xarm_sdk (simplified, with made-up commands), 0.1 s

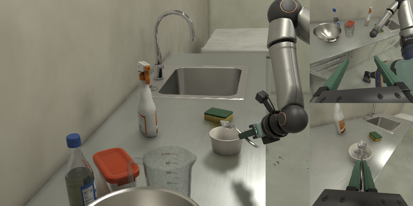R 262 -504 1002, -11 -83 -54, -99 11 2, 9. L 333 42 1248, 8 -79 -61, -92 -29 25, 80. Camera 954 246 1499, -44 -83 -36, -87 49 -7
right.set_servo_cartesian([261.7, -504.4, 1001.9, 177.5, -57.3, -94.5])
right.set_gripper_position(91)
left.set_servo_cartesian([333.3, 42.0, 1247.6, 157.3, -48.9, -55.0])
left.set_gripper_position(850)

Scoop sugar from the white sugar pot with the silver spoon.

right.set_servo_cartesian([264.2, -502.4, 1011.0, 177.7, -57.6, -93.9])
right.set_gripper_position(0)
left.set_servo_cartesian([333.2, 42.1, 1247.7, 157.3, -48.9, -55.0])
